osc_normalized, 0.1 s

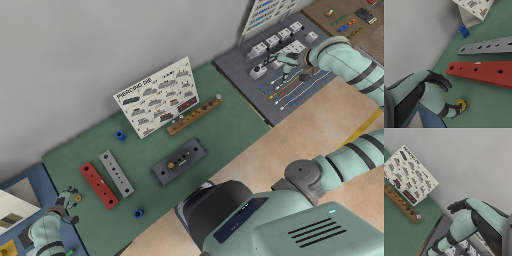R 376 -439 1304, 0 0 -100, 100 0 0, 81, tips 13 -10 103, 20 89 104, 5 90 105. L 522 491 920, 0 -1 -100, -92 39 0, 42, tips 13 -12 105, 20 -66 105, 5 -67 105. Base. Camera 243 118 1844, 24 -28 -93, -61 -79 8

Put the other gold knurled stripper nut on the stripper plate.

[0.000, 0.000, 0.000, 0.000, 0.000, 0.000, -1.00, 0.000, 0.000, 0.000, 0.000, 0.000, 0.000, 0.000, 0.000, 0.000, 0.008, 0.017, -0.044, -0.003, 0.000, 0.019, -0.04, 0.000, 0.000, 0.000, 0.000, 0.000, 0.000, 0.000, 0.000, 0.000, 0.000, 0.000, 0.000]
